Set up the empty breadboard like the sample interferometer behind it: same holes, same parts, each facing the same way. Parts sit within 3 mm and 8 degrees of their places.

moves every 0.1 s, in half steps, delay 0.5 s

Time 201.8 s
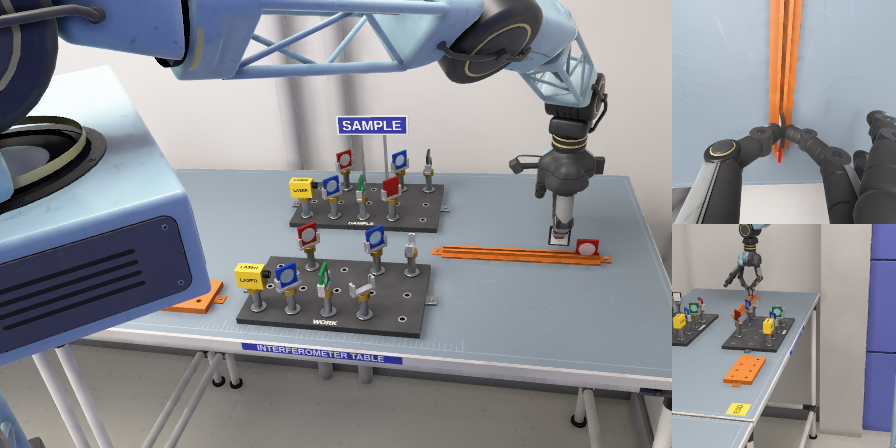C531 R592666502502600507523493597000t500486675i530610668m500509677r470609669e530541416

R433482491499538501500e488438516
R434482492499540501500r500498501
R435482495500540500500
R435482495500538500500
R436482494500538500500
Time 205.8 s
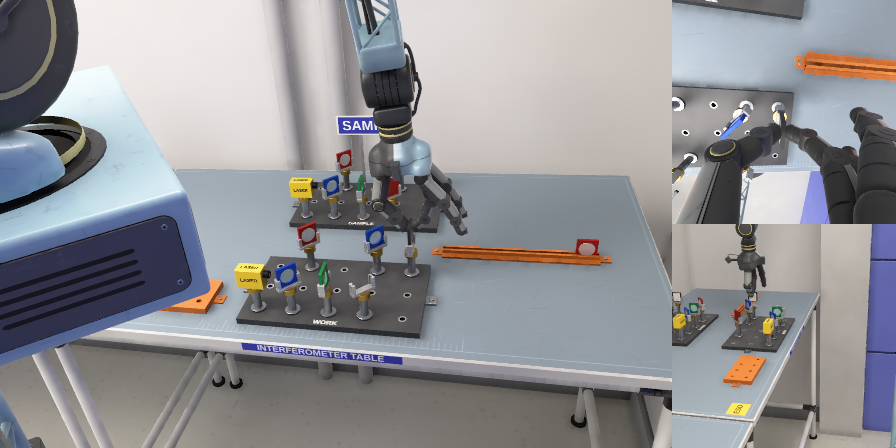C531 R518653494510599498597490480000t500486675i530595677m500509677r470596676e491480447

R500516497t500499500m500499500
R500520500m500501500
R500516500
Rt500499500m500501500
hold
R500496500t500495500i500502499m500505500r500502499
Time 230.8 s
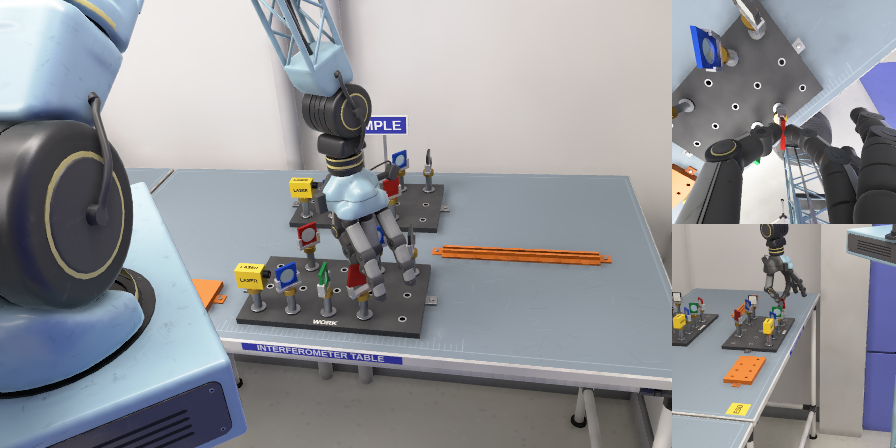C531 R493652463506600494554492416000t500486675i530595676m500509678r470595676e454477441

hold
hold
hold
hold
hold
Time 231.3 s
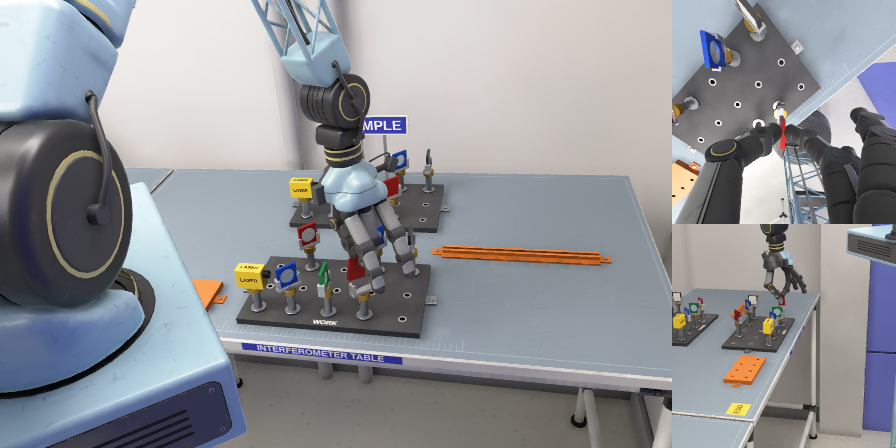C531 R493648463506600494553492416000t500486675i530595676m500509678r470595676e452474439

R501502499
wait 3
R500500500503500494500
R499502499507500490500
R497502497508500485500
R499502499509500484500
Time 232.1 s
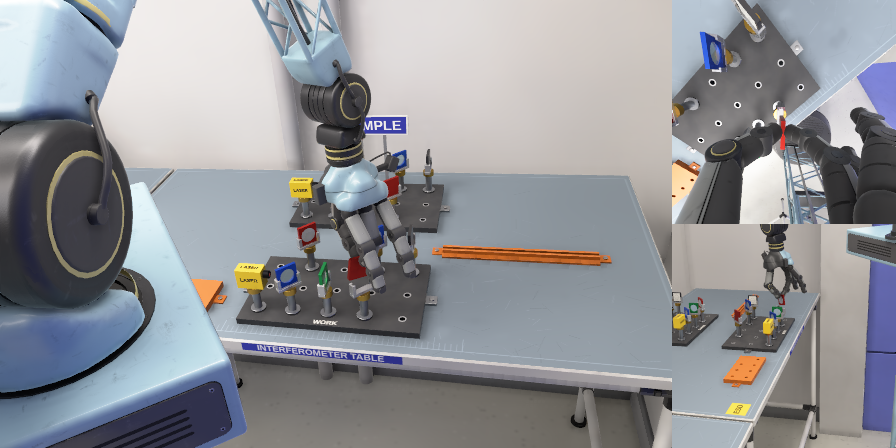C531 R493648463506600494553492416000t500486675i530595676m500509678r470595676e452474439

R499502499509500484500
R499502499509500487500
R500502497505500491500
hold
hold
hold
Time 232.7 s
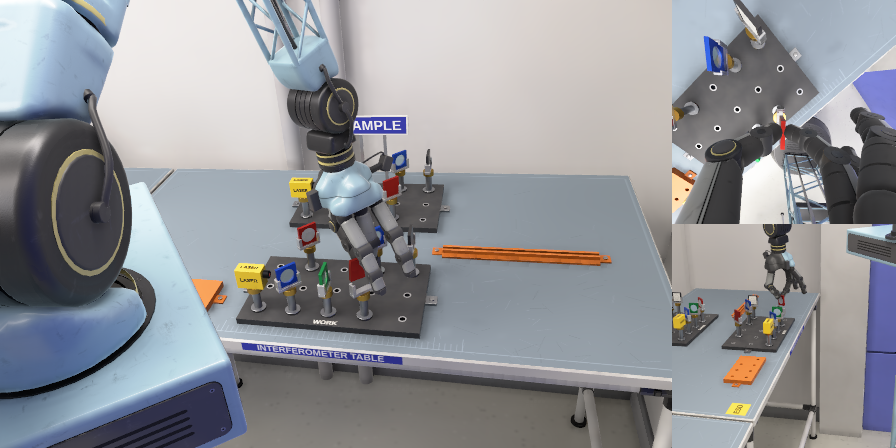C531 R493649463515599499553491416000t500486675i530595676m500509678r470595676e448473439

R497502497503498497500
R496506499504496496500
R496510499503496497500
R500510500
R501510499
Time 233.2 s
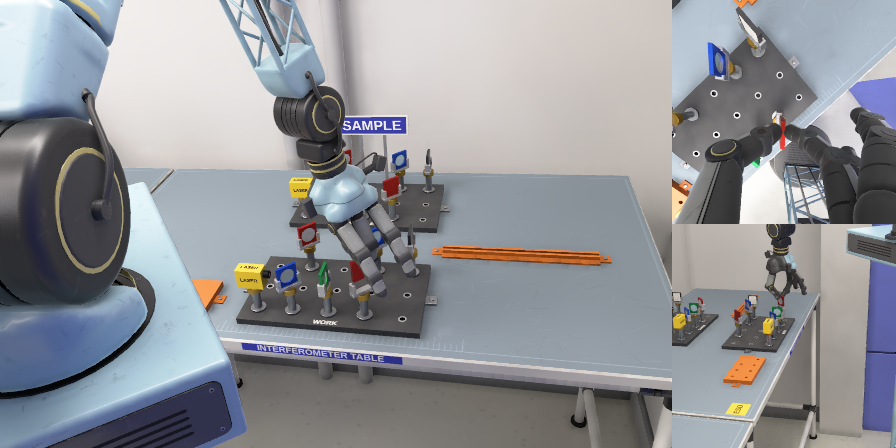C531 R494649463521598503552491415000t500486675i530595676m500509678r470595676e445473440

R500508500
R499508499
R500508500
hold
hold
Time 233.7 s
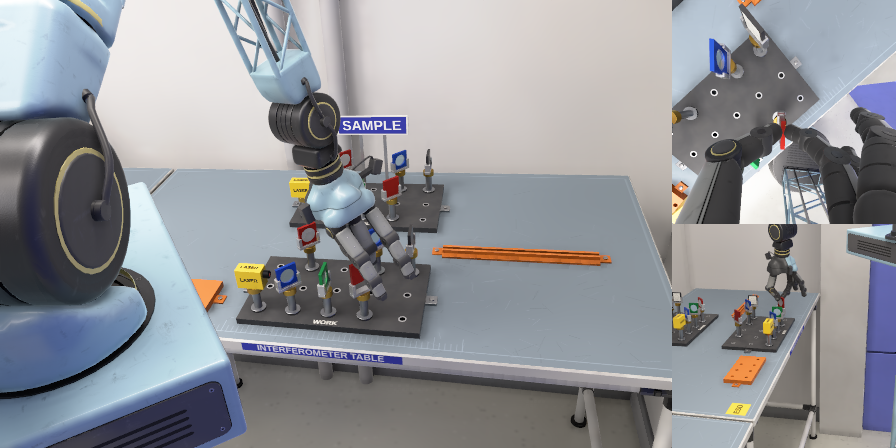C531 R493651463523597505554492416000t500486675i530595676m500509678r470595676e446475440

hold
R499506499t500509496m500486494
R499514499t500503499m500495498
R501518499t500499500m500501500
R500514500
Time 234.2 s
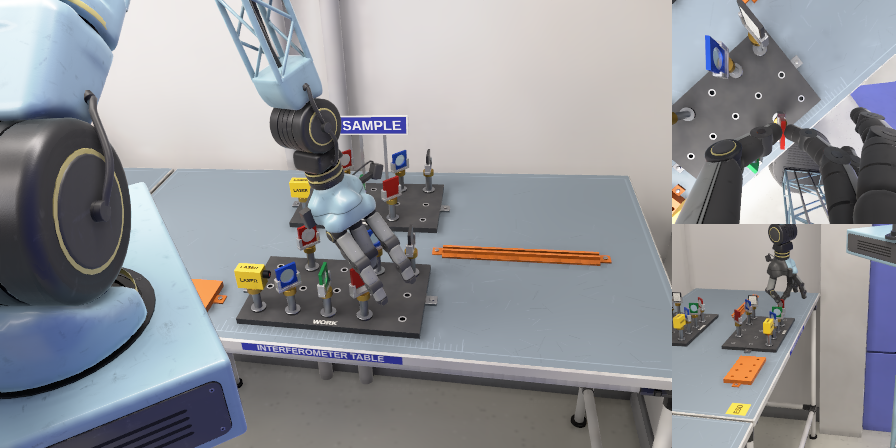C531 R493653463523597505554492416000t500486675i530595676m500509678r470595676e446476441

Rt500499500
Rt500499500m500500499
R501498499t500497500m500502500
R501494499t500492500i500510495m500509500r500510495
R501484499t500488500i500519489m500513500r500519489
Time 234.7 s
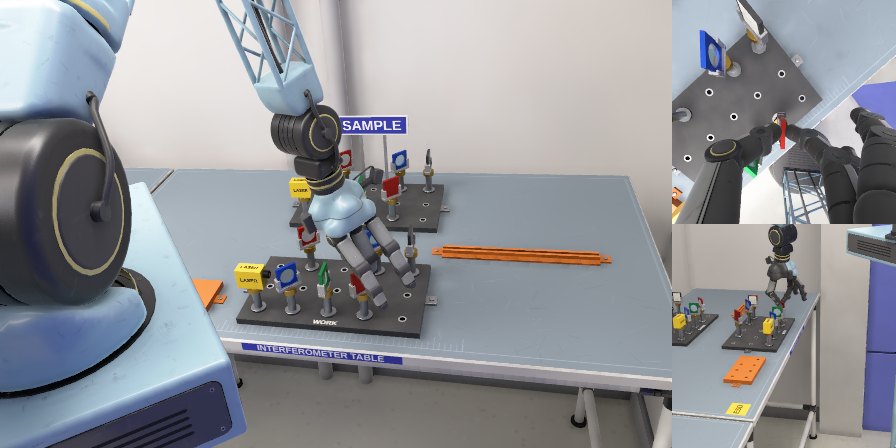C531 R493656463523597505554492416003t500485675i530595676m500511678r470595676e447478442

R499470499t500487500i500520488m500514500r500520488
R495450490497498506500t500487500i500519487m500513500r500519487
R490432478498498511500t500488500m500512500r500513490
R485418463497500519500t500488500i500509493m500511500
R480412453496500523500t500488500m500512500r500505496
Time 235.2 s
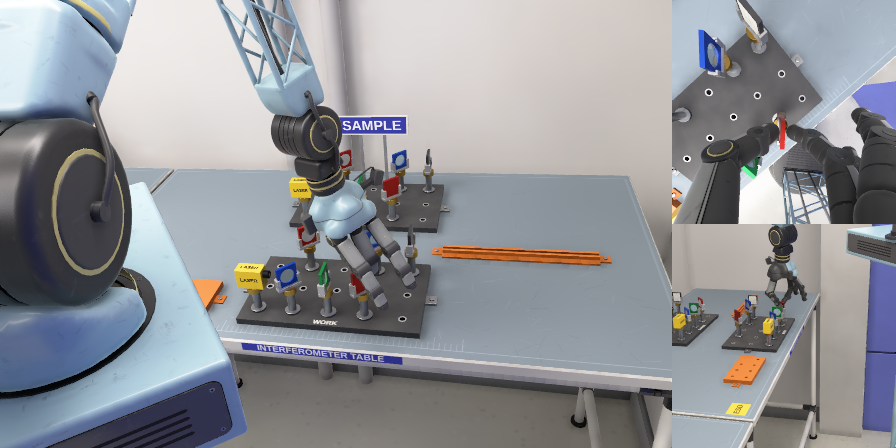C531 R493655463523597505554492416012t500480676i530599674m500515678r470599674e448478443

R480416453494500522500t500487500m500512500r500503498
R481428459495500520500t500490500m500510500e520440421
R482446466495498517500t500494500i500501499e516456437
R488460471496500513500t500498500e512468454
R492480479e507484477
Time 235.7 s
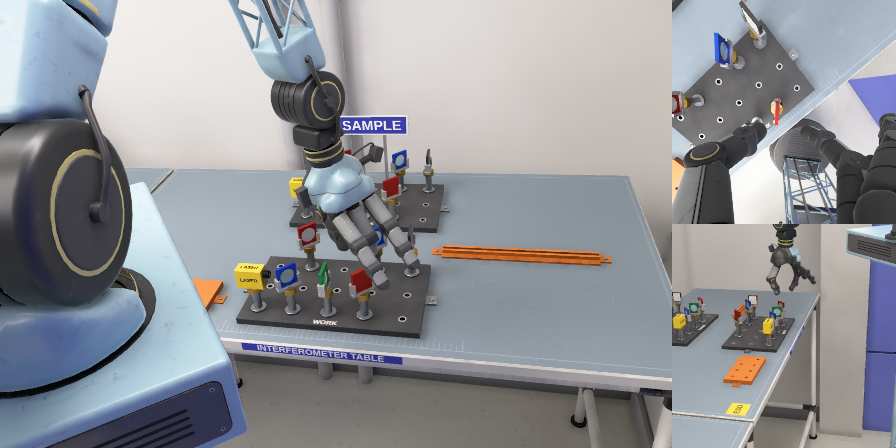C531 R490640458514599504555495417048t500463676i530622659m500534678r470622659e448466432

R494494489
R497504495
R500502497499500501500
hold
R500498500
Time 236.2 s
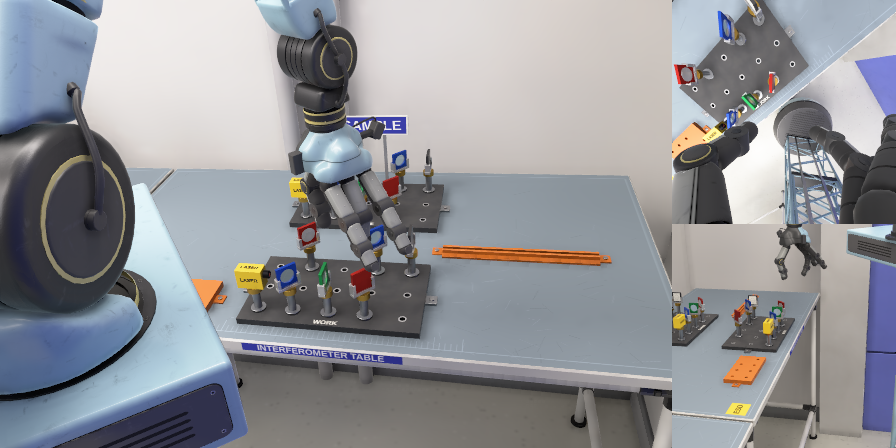C531 R486625449501600501556500417069t500452676i530624657m500545678r470625657e452451414

hold
hold
hold
hold
hold
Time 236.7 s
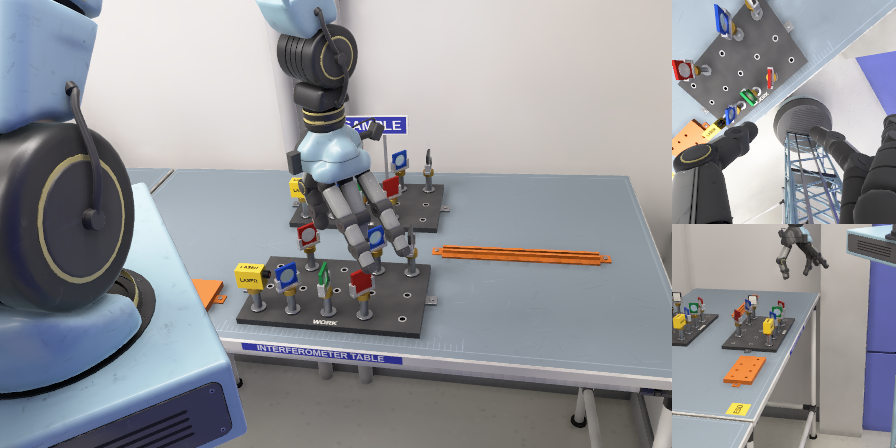C531 R485625447500600500556500417070t500452676i530625657m500545678r470624657e453451413

hold
hold
hold
hold
hold
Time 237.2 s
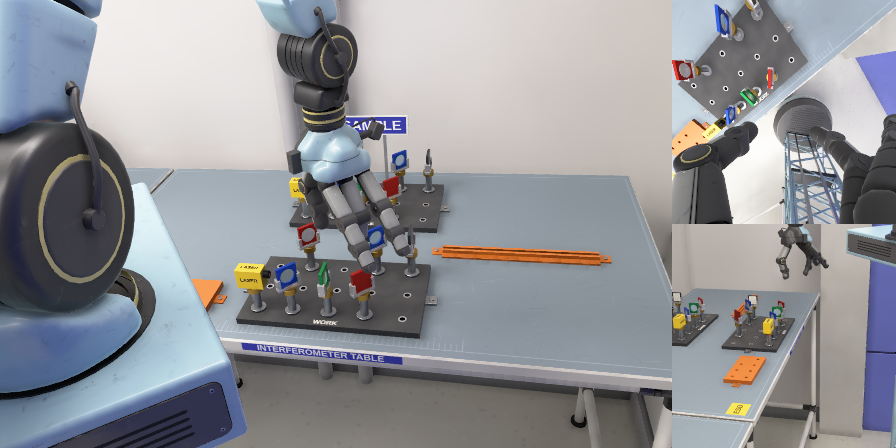C531 R485625447500600500556500417070t500452676i530625657m500545678r470624657e453451413

hold
hold
hold
hold
hold
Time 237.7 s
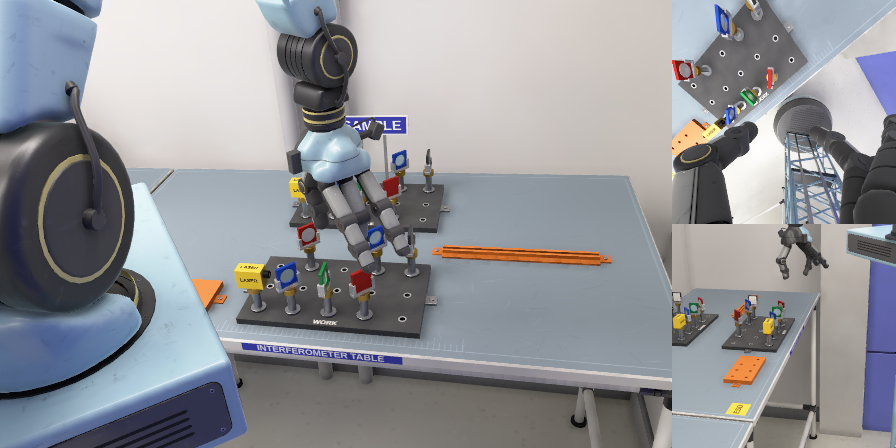C531 R485625447500600500556500417070t500452676i530625657m500545678r470624657e453451413

done
